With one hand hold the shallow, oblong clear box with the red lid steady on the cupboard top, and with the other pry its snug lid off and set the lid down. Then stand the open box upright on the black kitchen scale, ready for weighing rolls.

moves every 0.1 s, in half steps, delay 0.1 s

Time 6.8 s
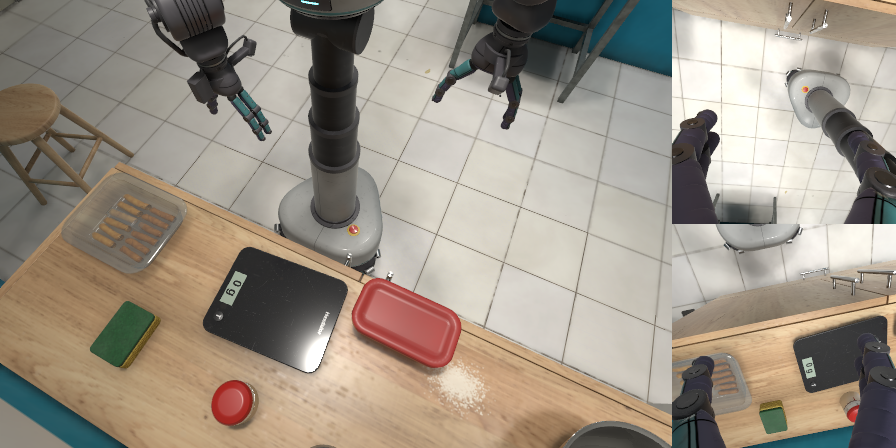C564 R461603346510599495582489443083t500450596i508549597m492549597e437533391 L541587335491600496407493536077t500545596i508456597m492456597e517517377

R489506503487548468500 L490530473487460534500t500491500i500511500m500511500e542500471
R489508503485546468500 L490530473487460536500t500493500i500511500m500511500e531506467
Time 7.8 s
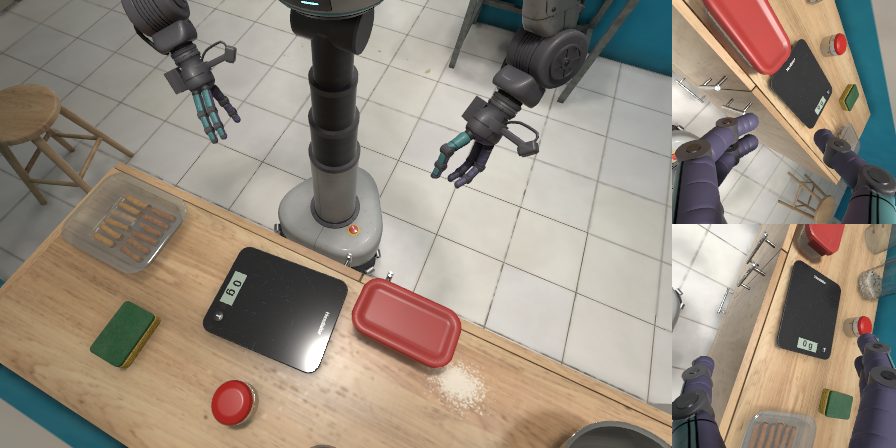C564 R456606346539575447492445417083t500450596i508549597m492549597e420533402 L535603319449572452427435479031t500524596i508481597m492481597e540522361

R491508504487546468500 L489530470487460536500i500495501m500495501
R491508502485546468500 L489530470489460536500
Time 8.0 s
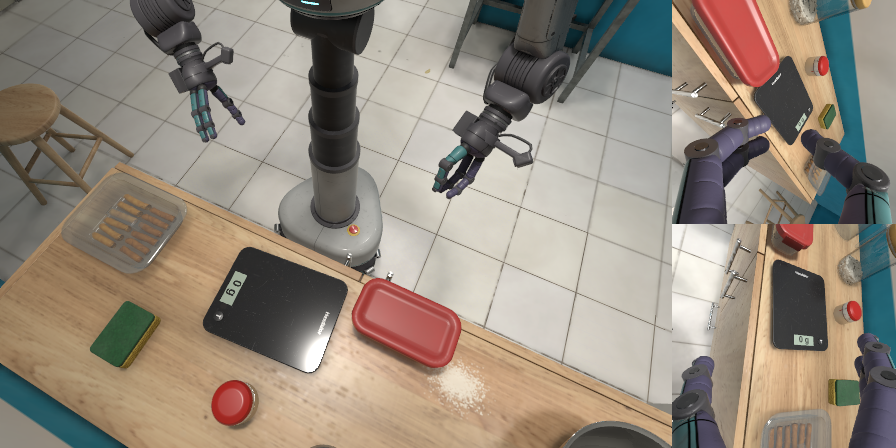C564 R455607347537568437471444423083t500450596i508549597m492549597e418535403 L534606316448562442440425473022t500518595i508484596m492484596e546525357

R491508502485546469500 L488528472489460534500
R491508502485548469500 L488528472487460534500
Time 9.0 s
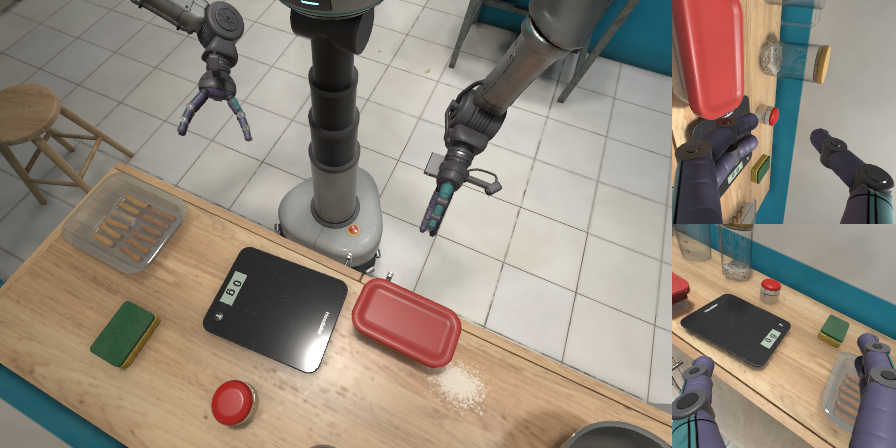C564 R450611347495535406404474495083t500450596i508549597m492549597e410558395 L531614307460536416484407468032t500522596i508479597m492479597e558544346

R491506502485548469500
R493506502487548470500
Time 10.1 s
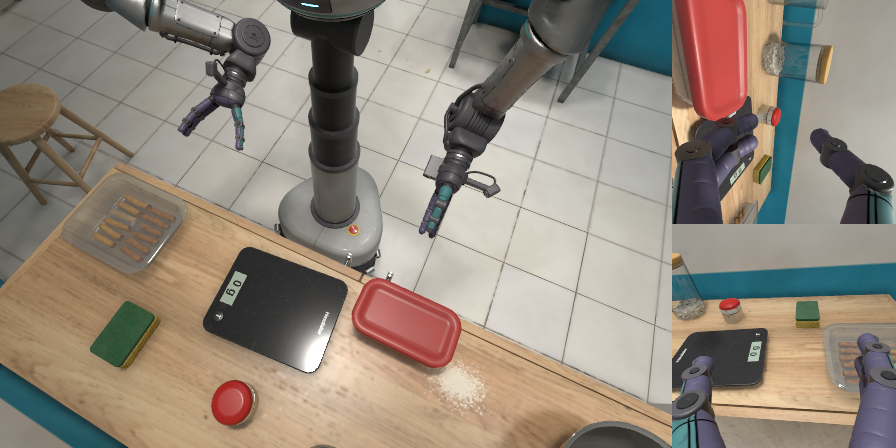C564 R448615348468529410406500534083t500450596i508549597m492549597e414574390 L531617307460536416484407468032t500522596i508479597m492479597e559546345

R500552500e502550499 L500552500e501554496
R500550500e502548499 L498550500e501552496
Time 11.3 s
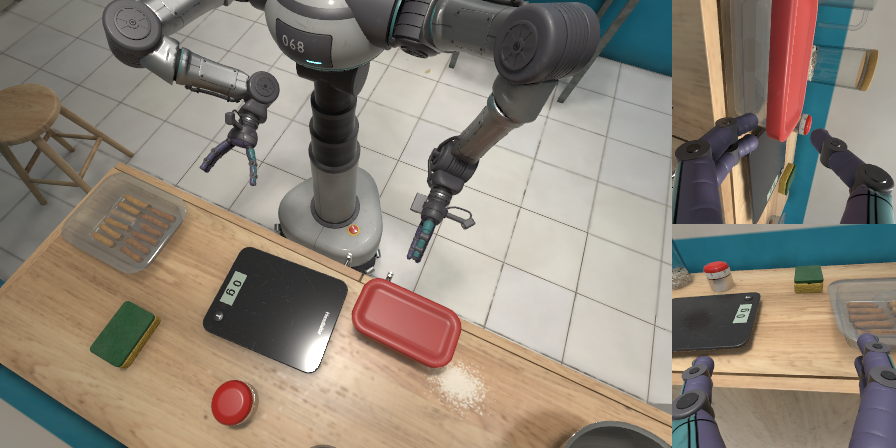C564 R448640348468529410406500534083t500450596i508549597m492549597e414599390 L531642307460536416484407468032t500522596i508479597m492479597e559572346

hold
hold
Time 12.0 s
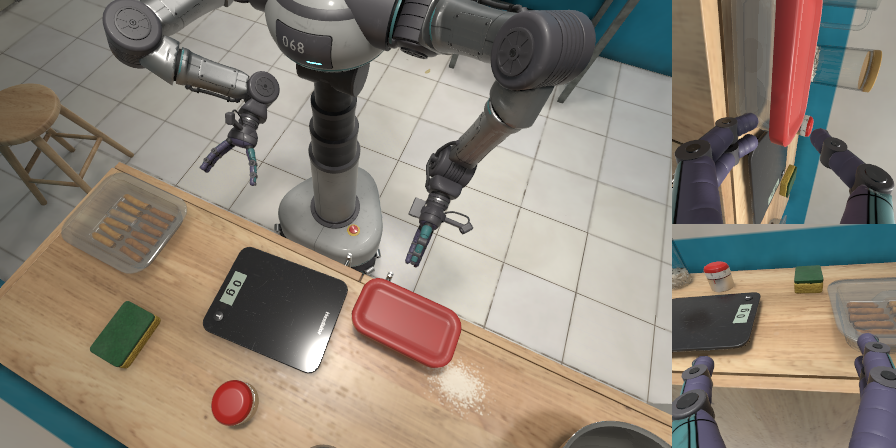C564 R448640348468529410406500534083t500450596i508549597m492549597e414600390 L530644305460536416484407468032t500522596i508479597m492479597e559574344

L480522458
L481514462t500498500i500502500m500502500
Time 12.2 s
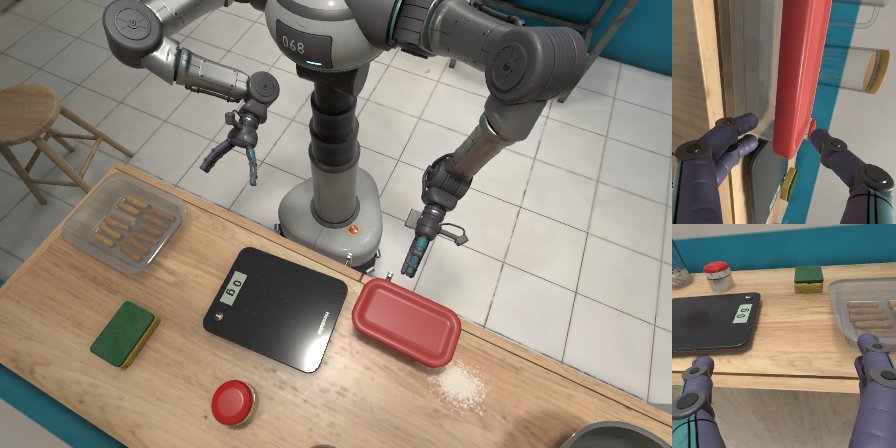C564 R448640348468529410406500534083t500450596i508549597m492549597e414600390 L529646302459535416485406468032t500522596i508479597m492479597e558578342

L484506471t500494500i500505500m500505500
L490502481i500505500m500505500
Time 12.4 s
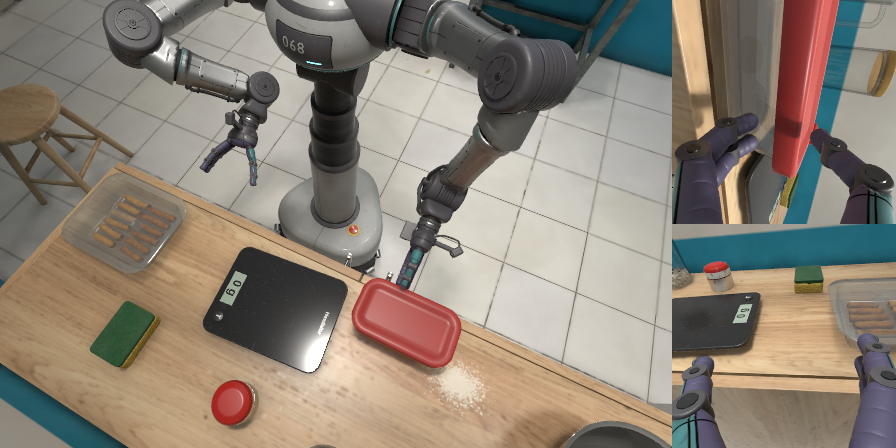C564 R448640348468529410406500533083t500450596i508549597m492549597e414600390 L526648297458535416485406468032t500522596i508479597m492479597e556580341

L495500488t500494500i500506500m500506500
Lt500494500i500506500m500506500
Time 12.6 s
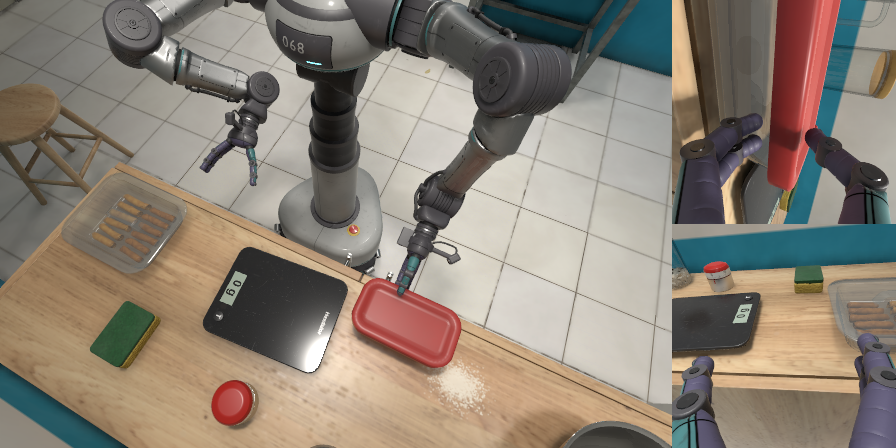C564 R448640348468529410406500533083t500450596i508549597m492549597e414600390 L525649294458535416485407468024t500518596i508483597m492483597e555580340

Lt500494500i500506500m500506500
Lt500499500i500506500m500506500
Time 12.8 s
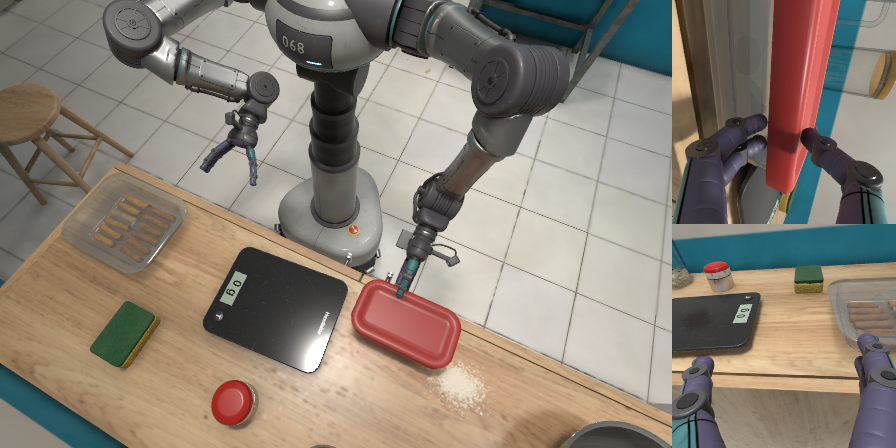C564 R448640348468529410406500534083t500450596i508549597m492549597e414600390 L524649293458535416485406468018t500515597i508485597m492485597e554581340

Li500506499m500506499
Li500507499m500505499
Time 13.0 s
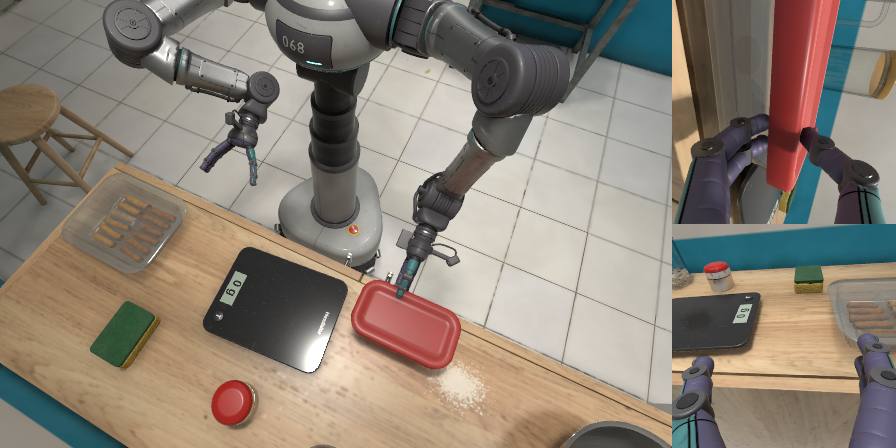C564 R448640348468529410406500533083t500450596i508549597m492549597e414600390 L524649293458535416485406468017t500515597i508487597m492487597e554580340

Lt500495498i500502499m500503499
Lt500479490i500513494m500513494
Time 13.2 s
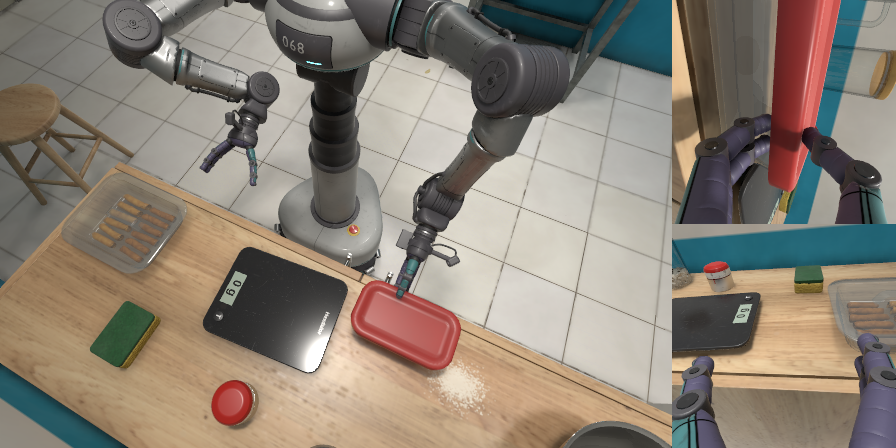C564 R448640348468529410406500534083t500450596i508549597m492549597e414600390 L524649293458536416485407468016t500517597i508489597m492489597e554581340

Lt500467477i500523486m500523486
Lt500464468i500530479m500531478
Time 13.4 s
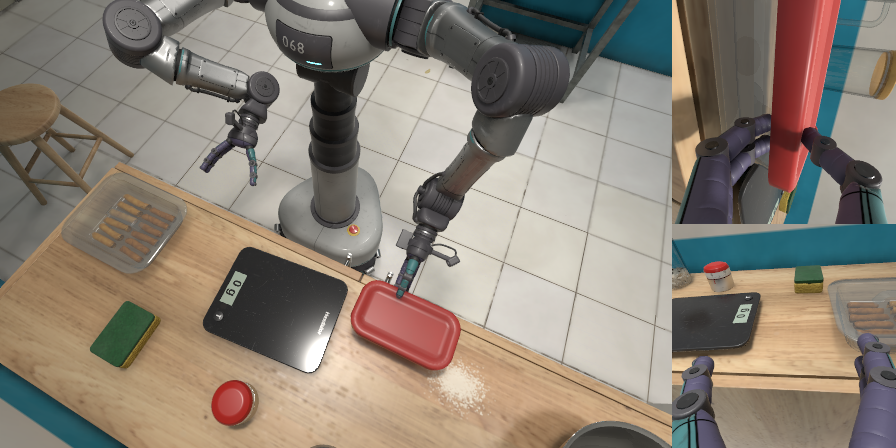C564 R448640348468529410406500534083t500450596i508549597m492549597e414600390 L524649293458536416485407468014t500515596i508489597m492489597e554581340

Lt500465469
Lt500466471i500530479
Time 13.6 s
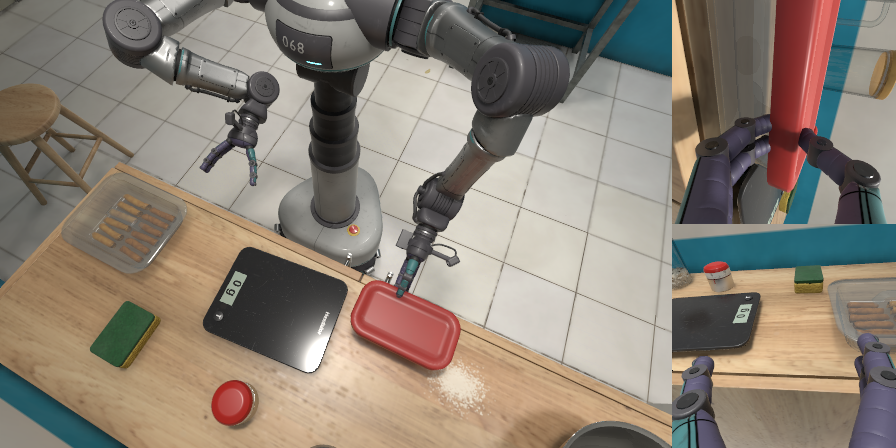C564 R448640348468529410406500534083t500450596i508549597m492549597e414600390 L524649293458535416485406468011t500513595i508490597m492490597e554580340

Li500530478
hold
L500498500
L500486500
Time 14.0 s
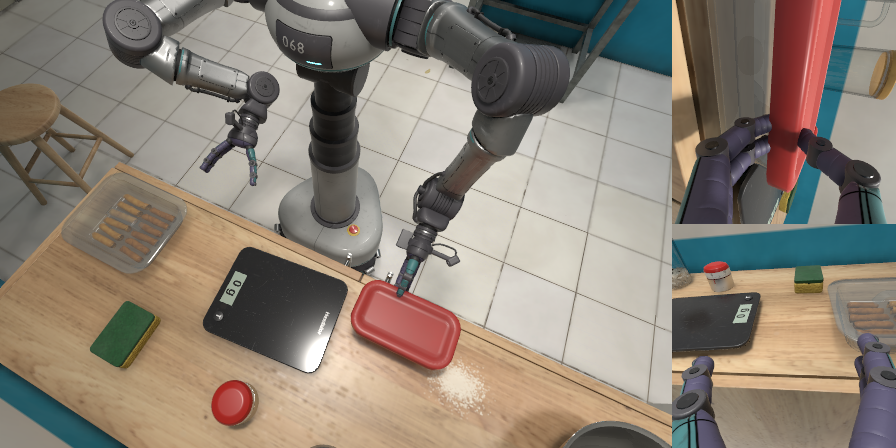C564 R448640348468529410406500534083t500450596i508549597m492549597e414600390 L524649293458536416485407468011t500512595i508490597m492490597e554580340

L500472500
L498458501
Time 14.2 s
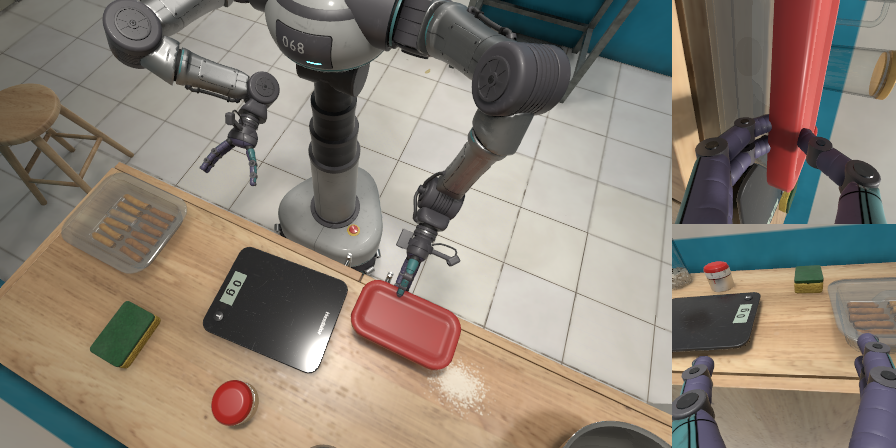C564 R448640348468529410406500534083t500450596i508549597m492549597e414600390 L525649293459536416485407468011t500512595i508490597m492490597e554579340

L491448504500502500500
L475454510498514500500
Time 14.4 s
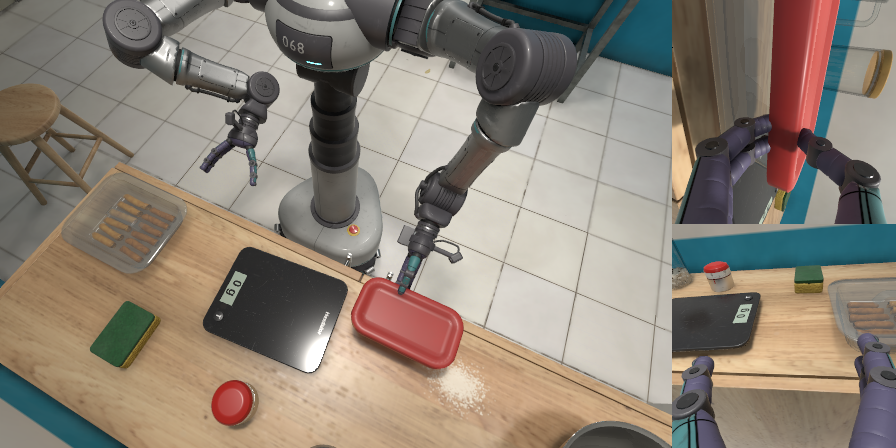C564 R448640348468529410406500533083t500450596i508549597m492549597e414600390 L524645293459536416485407468011t500512595i508490597m492490597e555576342

L459470515498526500500
L446484519500534500500
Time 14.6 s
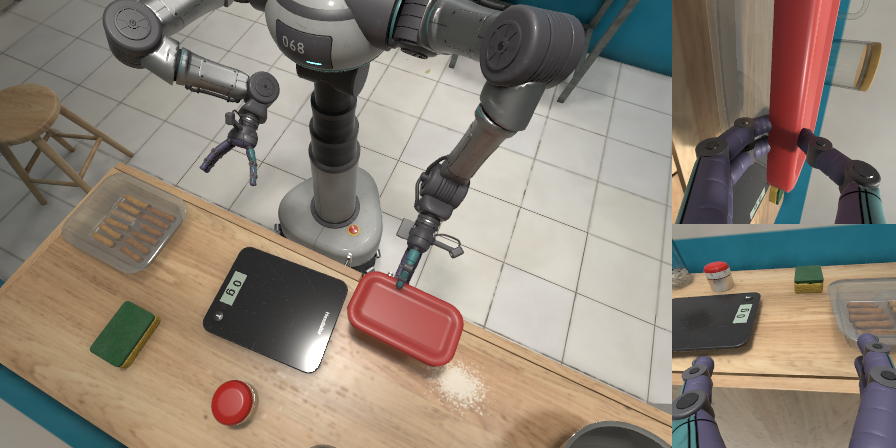C564 R448640348468529410406500534083t500450596i508549597m492549597e414600390 L522639294455536418483407469011t500512595i508490597m492490597e555572344

L437494521500538500500
L435498523500540500500
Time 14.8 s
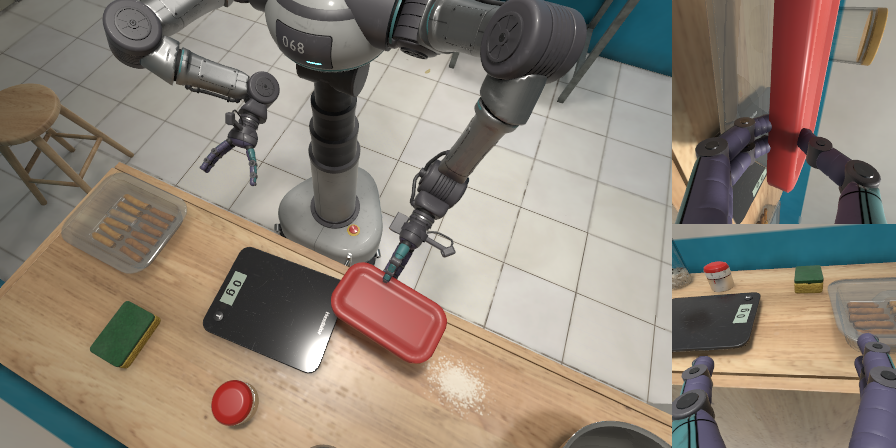C564 R448640348468529410406500534083t500450596i508549597m492549597e414600390 L516637296446536424480407471011t500512595i508490597m492490597e554570344

L433498522500538500500t500467472m500531477
L433498522498538500500
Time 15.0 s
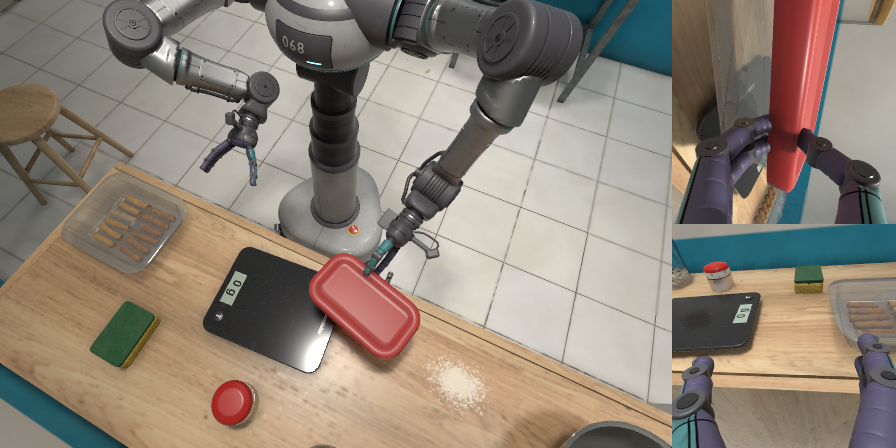C564 R448640348468529410406500534083t500450596i508549597m492549597e414600390 L509637299435536433475407474011t500512595i508490597m492490597e553571344

L433498522498538500500
L435500521500538500500
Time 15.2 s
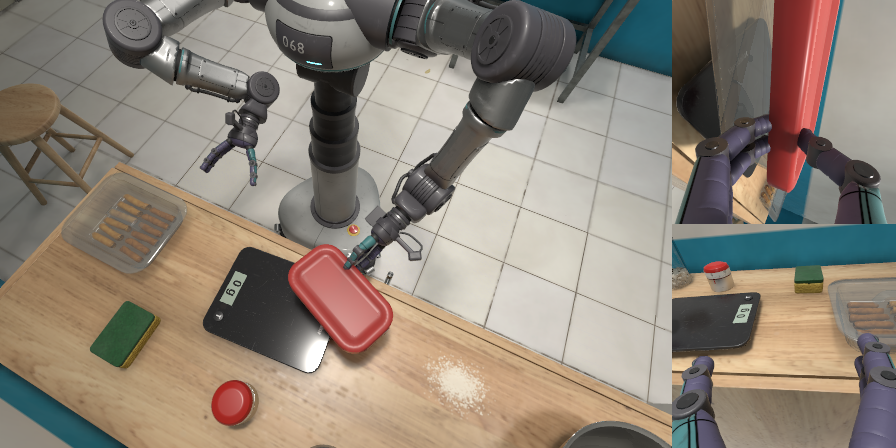C564 R448640348468529410406500534083t500450596i508549597m492549597e414600390 L501637301426536442472407478011t500512595i508490597m492490597e551572343

L435500521500538500500
L435498523500540500500
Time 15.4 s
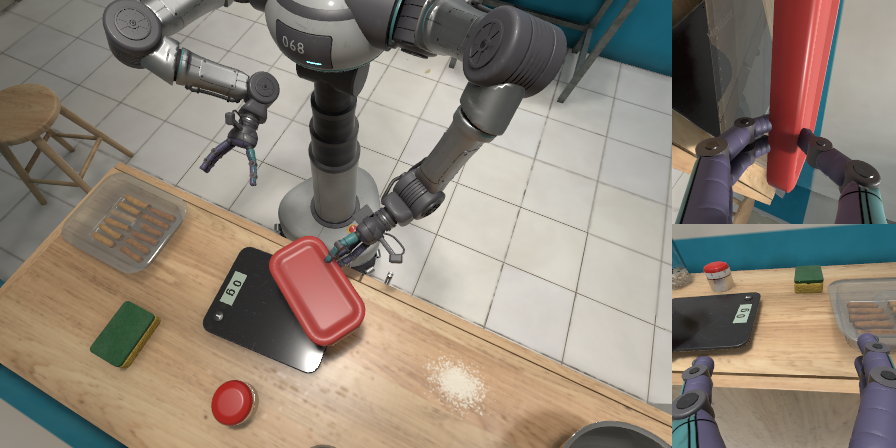C564 R448640348468529410406500534083t500450596i508549597m492549597e414600390 L494637304419536453469407482011t500512595i508490597m492490597e549573342

L433498522500538500500e455508489
L433498522500538502500e447512489
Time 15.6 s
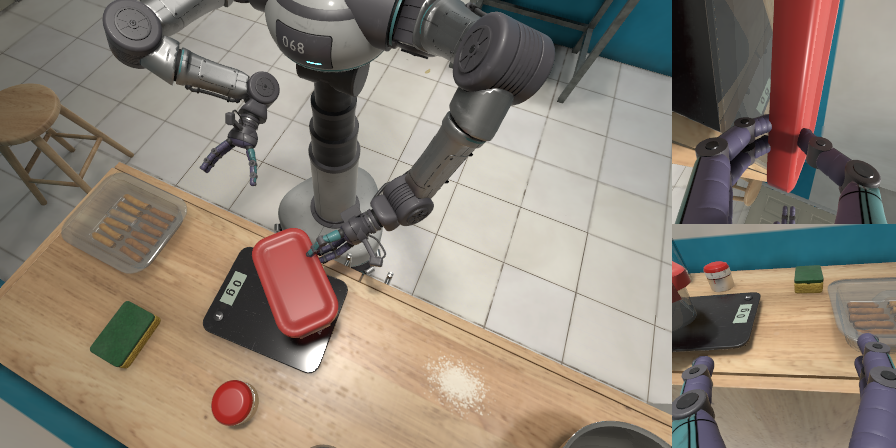C564 R448640348468529410406500534083t500450596i508549597m492549597e414600390 L487637306413536466466407487011t500512595i508490597m492490597e546574340

L433498522500538502500
L433500520500538500500
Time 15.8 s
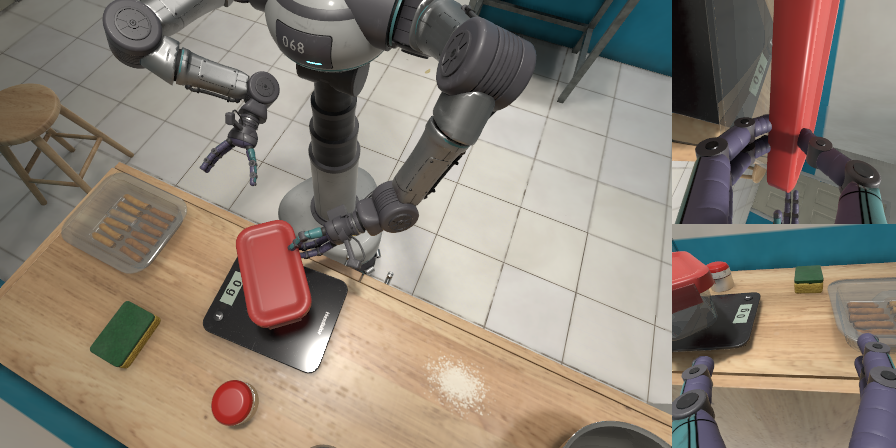C564 R448640348468529410406500534083t500450596i508549597m492549597e414600390 L480637309409535478465407492011t500512595i508490597m492490597e540575339

L433498520500538500500
L433498522500538500500
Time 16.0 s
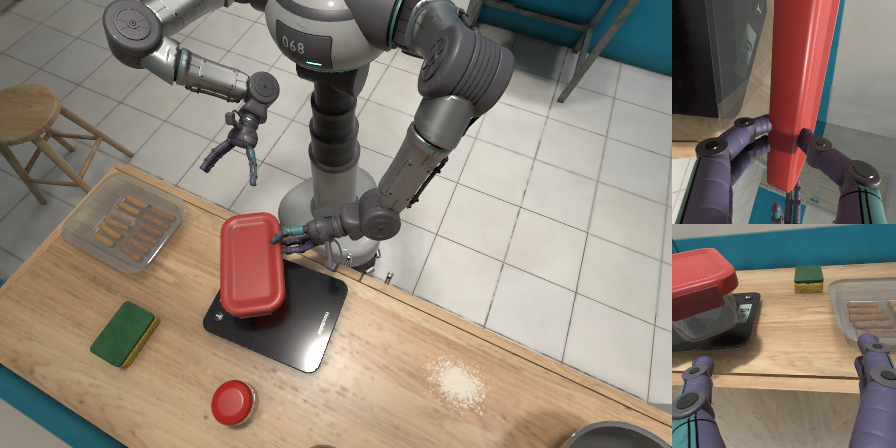C564 R448640348468529410406500534083t500450596i508549597m492549597e414600390 L472637311407536491465407497011t500512595i508490597m492490597e534576338

R500502500 L433498520500538500500t500467473i500531477
R500510500 L435502521500538502500
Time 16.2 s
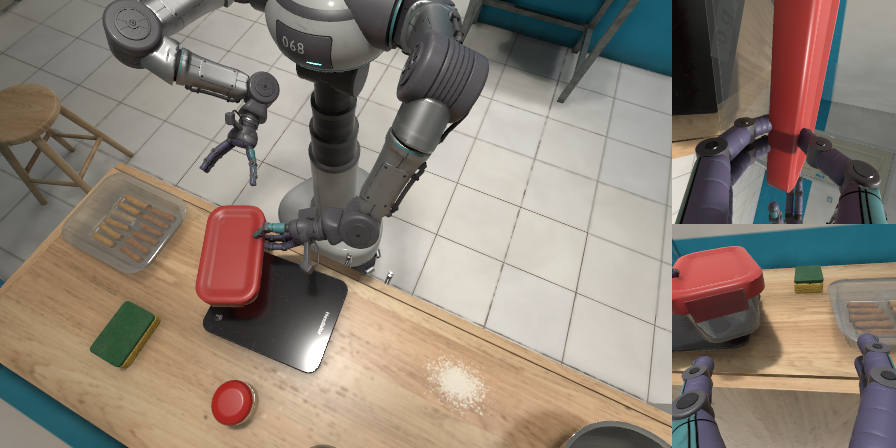C564 R448640348468529410406500534083t500450596i508549597m492549597e414600390 L465637314407536505464407502011t500512595i508490597m492490597e528578338

R500520498 L439506520500536502500
R500532494 L453522515500528500500
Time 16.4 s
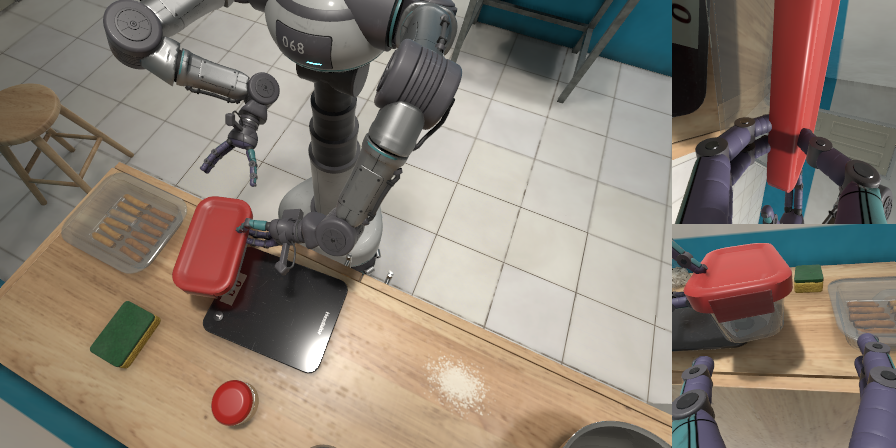C564 R448641347468529410406500534083t500450596i508549597m492549597e414600390 L458637316408535518465406507011t500512595i508490597m492490597e521581338

R498540491 L467536510500518500500
R498538491 L482542506
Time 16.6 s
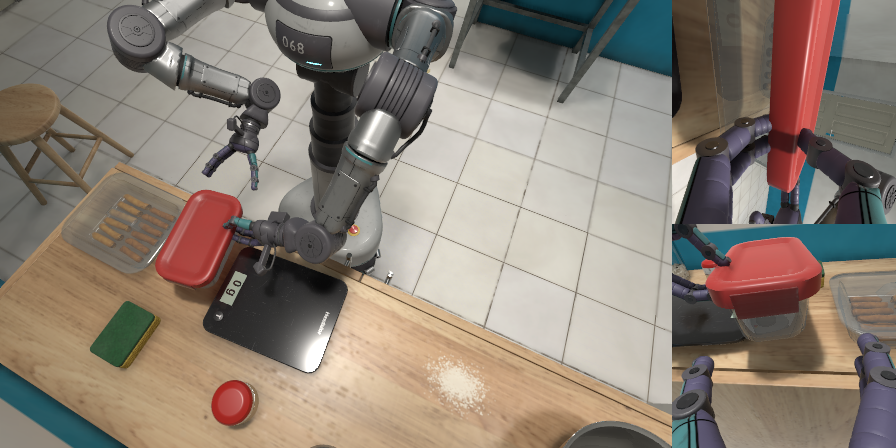C564 R448644347468529410406500534083t500450596i508549597m492549597e414602389 L453639318411536528466407511011t500512595i508490597m492490597e516587339

R498536491 L495538503
R498528493 L500530500
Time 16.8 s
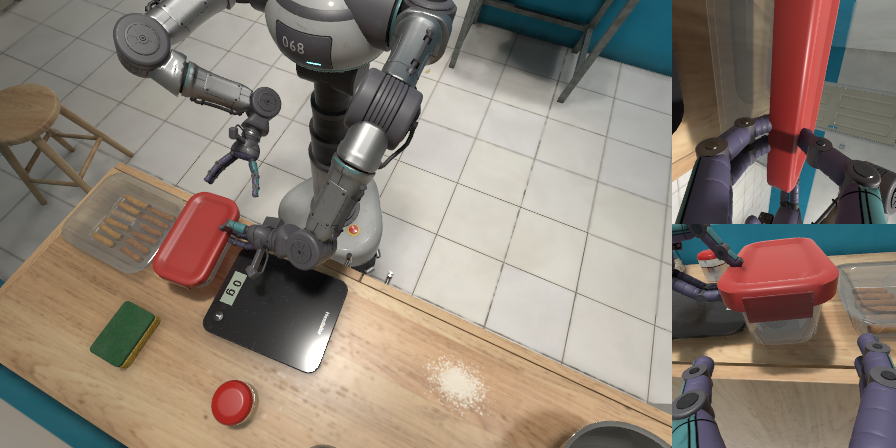C564 R447649346468529410406500533083t500450596i508549597m492549597e415605389 L450644319412535532466407512011t500512595i508490597m492490597e513592339

R497520495 L500522500
L500510500
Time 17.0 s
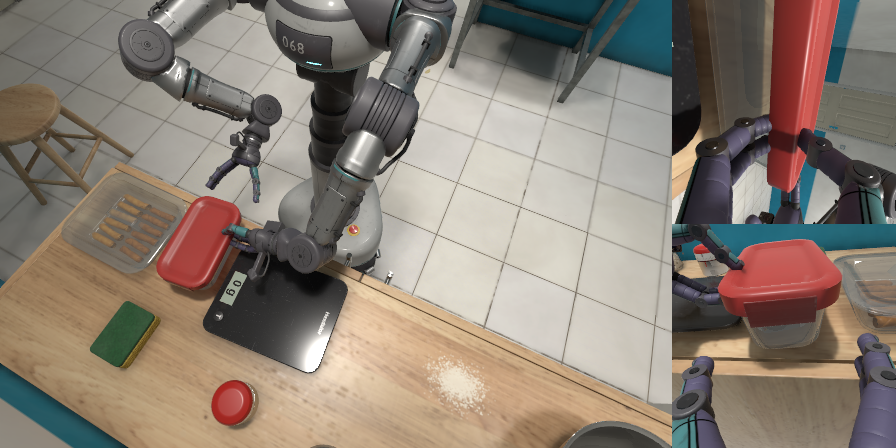C564 R447652345468529410406500534083t500450596i508549597m492549597e416607389 L450647319412535531467406512011t500512595i508490597m492490597e513595338

R500502500
hold
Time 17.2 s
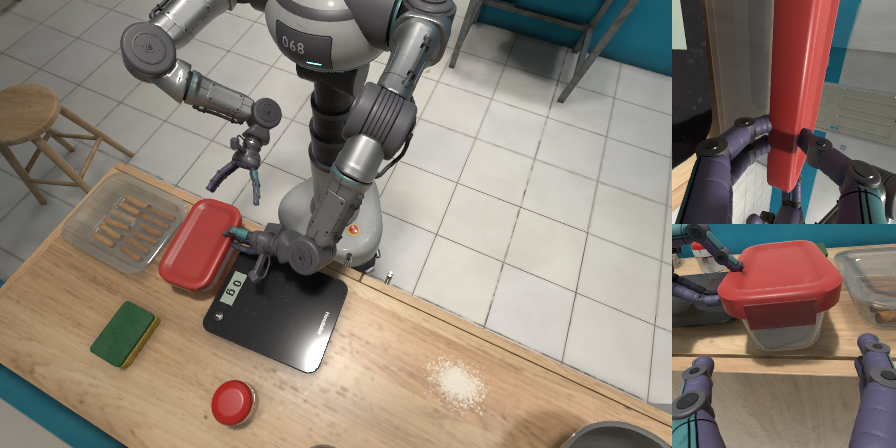C564 R447653345468529410406500534083t500450596i508549597m492549597e416608389 L450649319412535531467406512011t500512595i508490597m492490597e513596338

hold
R497502489 Lt500467474m500531476
R491506477
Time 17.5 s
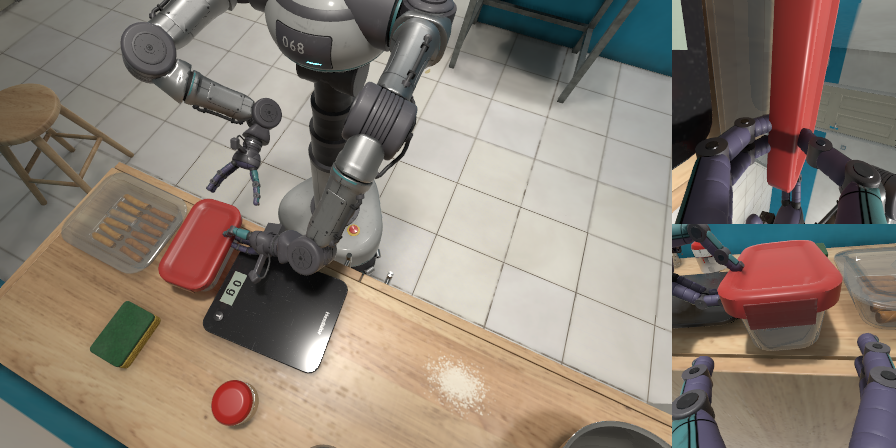C564 R447653345468529410406500533083t500450596i508549597m492549597e416608388 L450649319412535531467406512011t500512595i508490597m492490597e513596338

R488508466
R485510459
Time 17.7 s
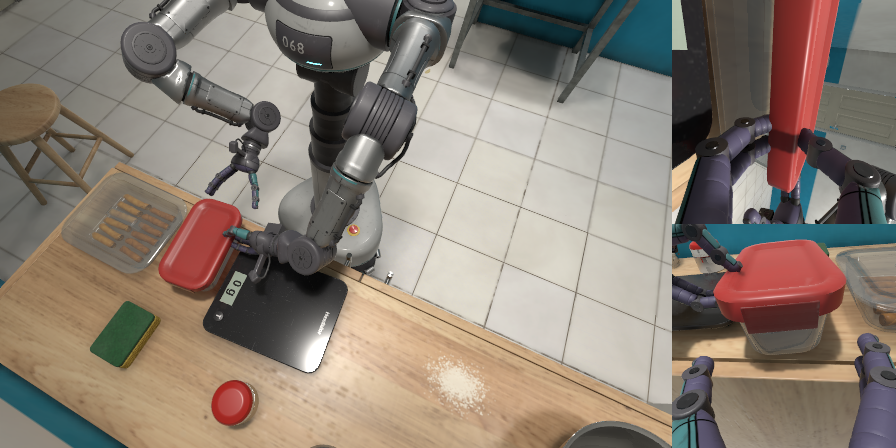C564 R446654342468529410406500534083t500450596i508549597m492549597e416608388 L450649319412535531467406512011t500512595i508490597m492490597e513596338

R484512457
R484512457
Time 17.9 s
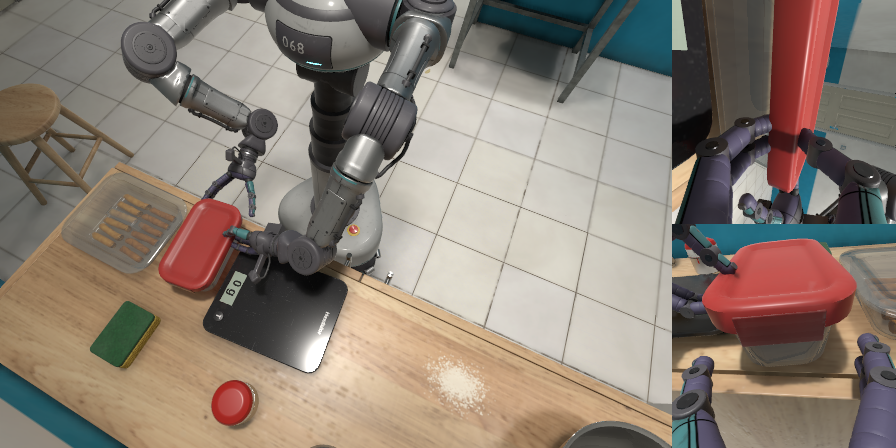C564 R445655338468529410406500534083t500450596i508549597m492549597e417608388 L450649319412535531467406512011t500512595i508490597m492490597e513596338

R485510461
R487508468500500502500t500502500i500498500m500498500 Lt500473483i500525484m500526484
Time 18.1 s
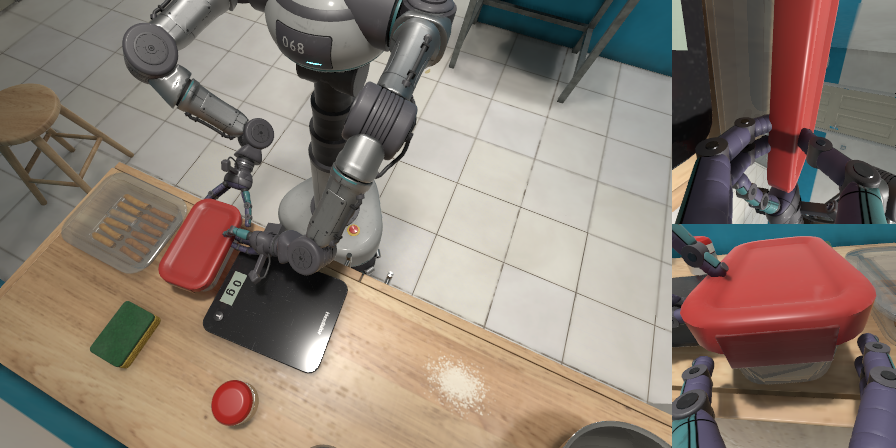C564 R443656334468529410406500534083t500450596i508549597m492549597e417608388 L450649319412535531467406512011t500512595i508490597m492490597e513596338

R492504475t500505500i500495500m500495500 Lt500490496i500510496m500510496
R494502482 Lt500501500i500499500m500499500
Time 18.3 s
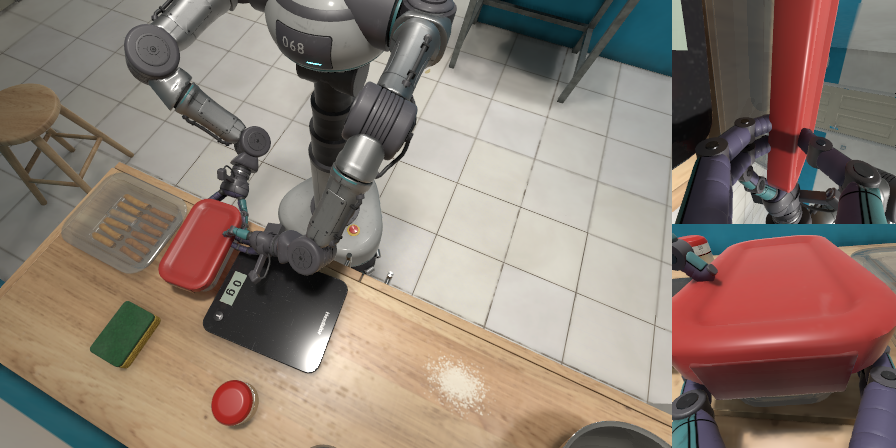C564 R441657329468529410406500534083t500451596i508549597m492549597e418608387 L450649319412535531467406512011t500512595i508490597m492490597e513596338

Rt500504500i500496500m500496500
Rt500504500i500496500m500496500 Li500499500m500499500
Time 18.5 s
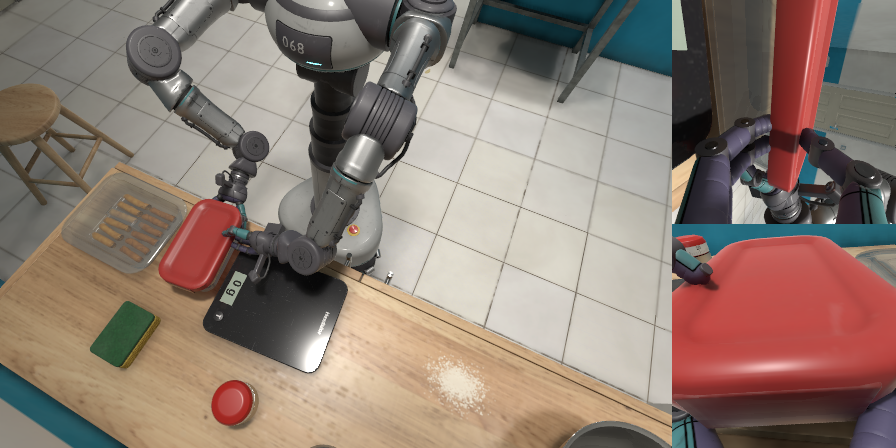C564 R441658327468529410406500534079t500454596i508545597m492545597e419608387 L450649319412535531467406512014t500514596i508489597m492489597e513596338

Rt500499500i500496500m500496500 Lt500500499
Ri500501500m500496500 L502500500t500502500i500498500m500498500
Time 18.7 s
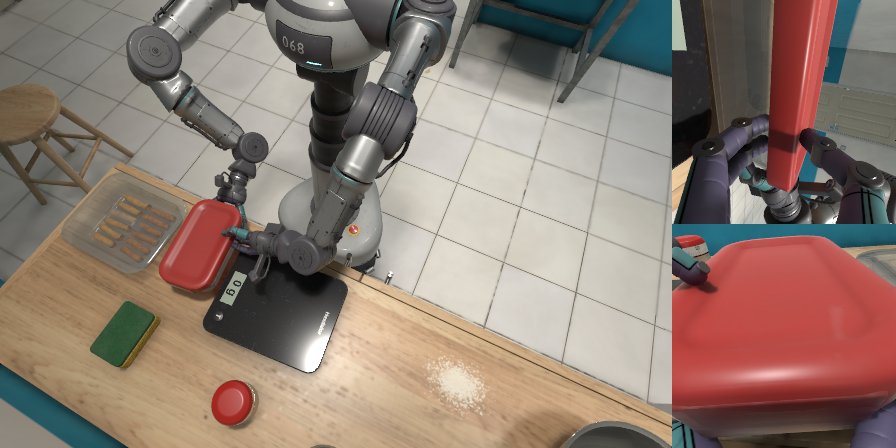C564 R441658327468529410406500533076t500456596i508543597m492542597e419608387 L450649319412535531467406512016t500515596i508487597m492487597e513596338

R500500500m500496500 L502500500497500495500t500506500i500493499m500493499
Rt500501500i500499500m500501500 L500498498496500491500t500506500
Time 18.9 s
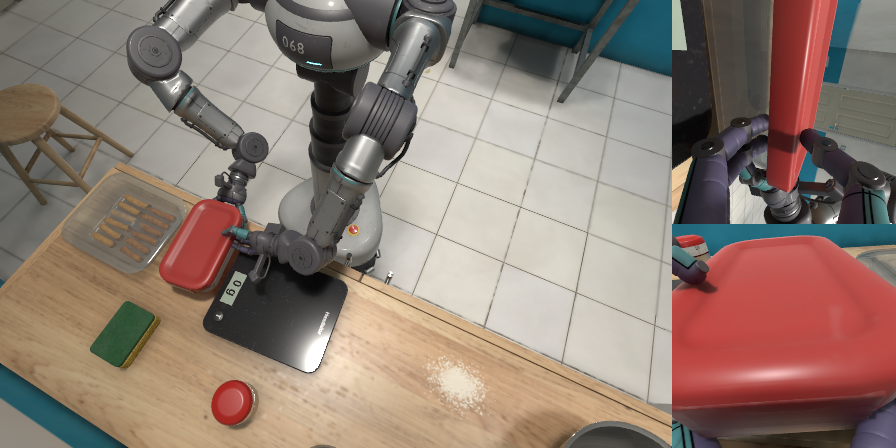C564 R441658327468529410406500534076t500454596i508542597m492540597e419608387 L450649319412535531467406512017t500516595i508487597m492487597e513596338

R500502500t500521502i500485501m500488501 L500498498495500488500t500504501
Rt500539498i500470499m500473499 L500498498495500486500t500498500i500502500m500503500
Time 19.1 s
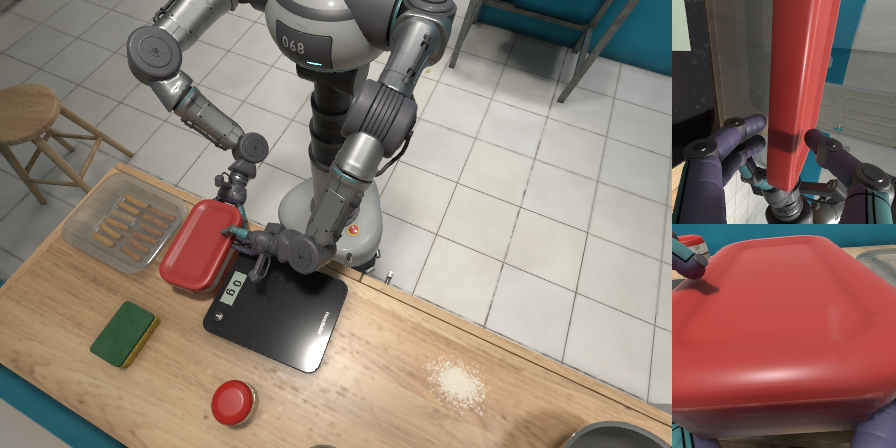C564 R441658327468529410406500534077t500453596i508543597m492540597e419608387 L450649318413539531464408513025t500519596i508483597m492483597e512595339

R500502502t500549489i500460494m500460493 L502496499497500487500t500496500i500504500
R500502502 L500496500497500489500t500495500
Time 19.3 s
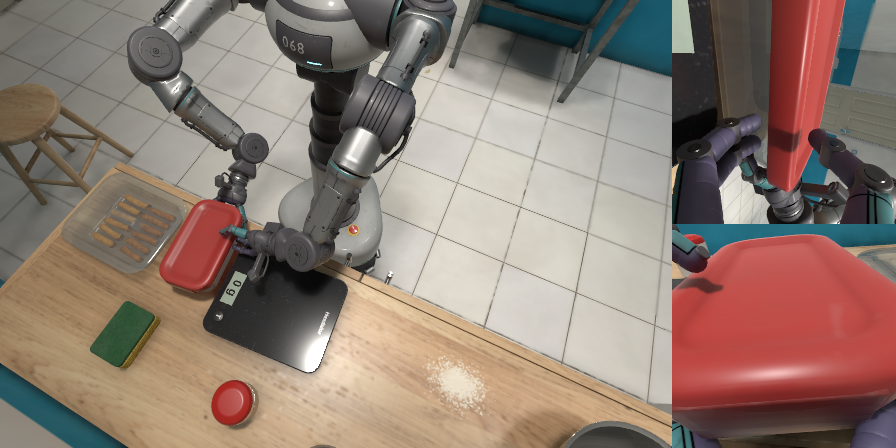C564 R441658327468529410406500533071t500458596i508541597m492540597e419609387 L451649318415543530459410515027t500520596i508481596m492482596e512593339

Rt500547488i500459493m500459492 L500498500t500495500i500504500m500505500
Lt500496500i500504500m500505500
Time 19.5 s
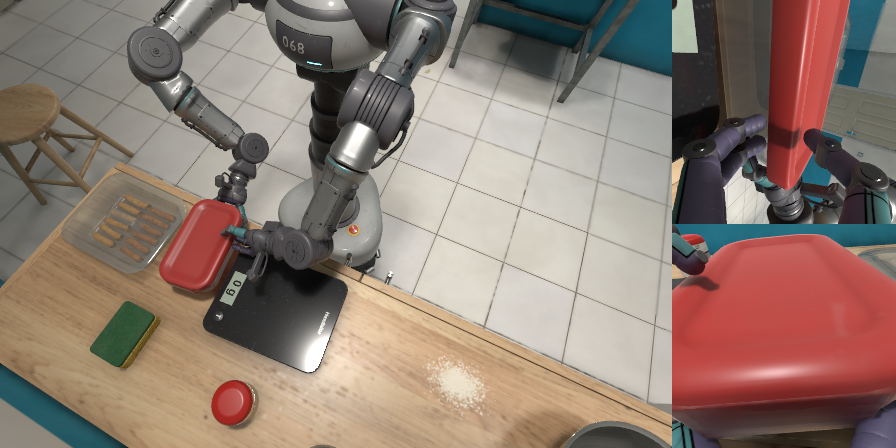C564 R441658327468529410406499533070t500459596i508541597m492539597e419609387 L451648318417547529456412516021t500517596i508484596m492485597e511592340

Rt500546488 Lt500495500i500504500m500505500
Lt500497500i500504500m500499500
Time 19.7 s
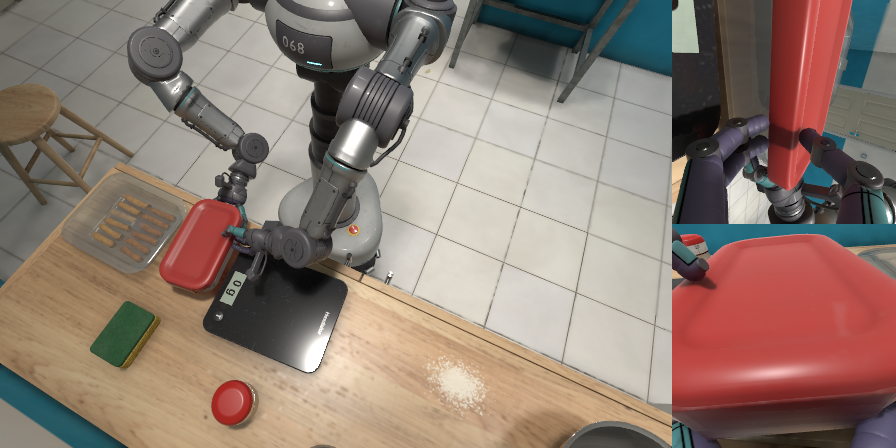C564 R441658327468529410406499534070t500459596i508541597m492540597e419609387 L451648318417548529455412516017t500515596i508486597m492487597e511591340

Lt500492497i500506498m500507497
Lt500477487i500518492m500519491
Lt500468474i500527484m500529483
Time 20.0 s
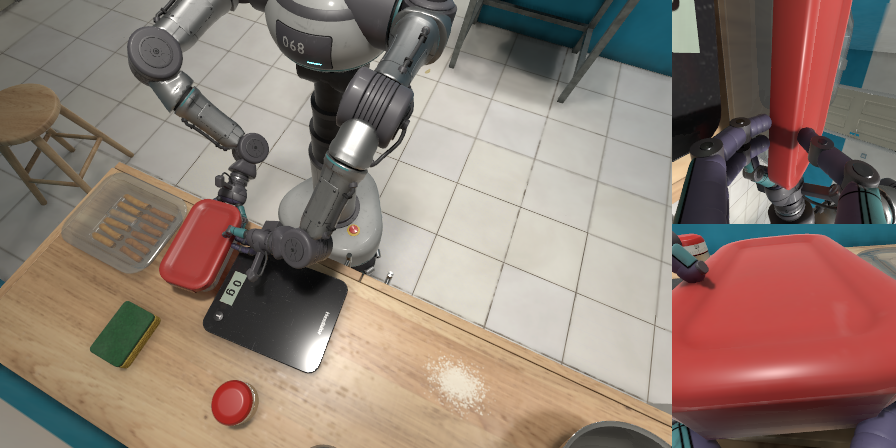C564 R441658327468529410406499534070t500459596i508541597m492540597e419609387 L451648318417548529455412516016t500514596i508487597m492486597e511591340

Lt500473480i500523487m500522488
Lt500474481m500523488
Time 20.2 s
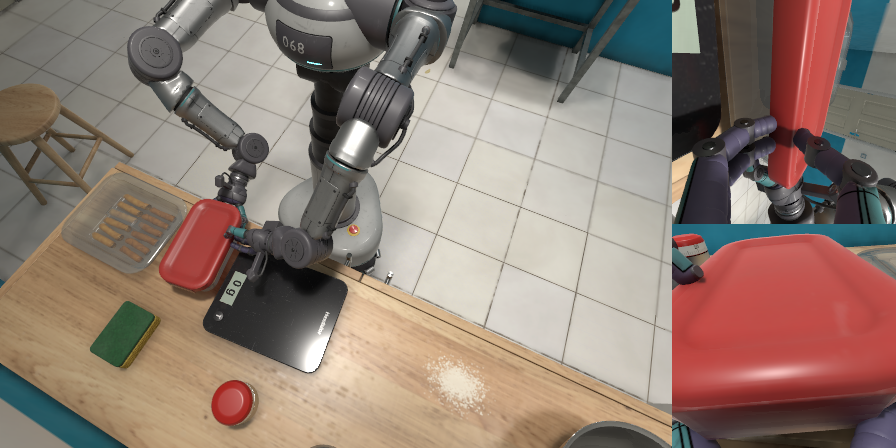C564 R440658327468529410406499534070t500459596i508541597m492540597e419609387 L451648318417548529455412516009t500510595i508490595m492490596e511591340

Lt500474481i500522488m500523487
Lt500473480i500523487m500524486
Lt500473479i500523486m500525485
hold
R502502500 L498498501499500498500t500472477i500525485m500526483
L495494503499500496500
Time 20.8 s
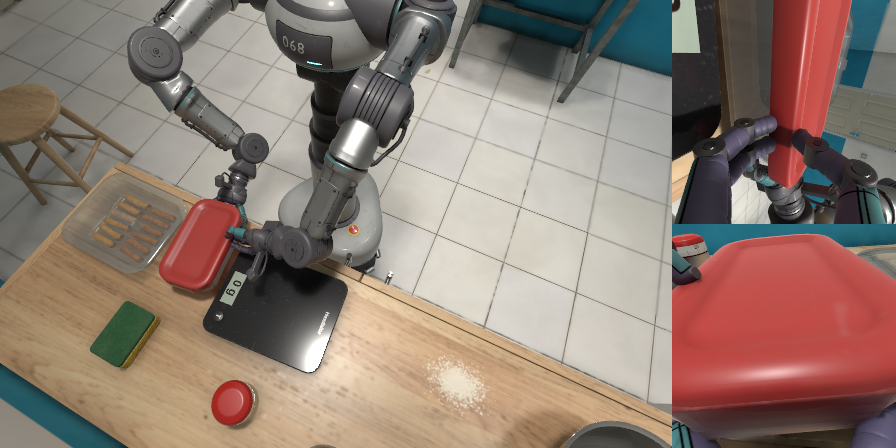C564 R440658327468529410406499534070t500459596i508541597m492540597e419609387 L451648318417548529455412516008t500510594i508490596m492490596e511591340

R500504500 L495492503499500496500t500471476i500526483m500527481
R500506500 L495490503499502498500i500528482m500529480
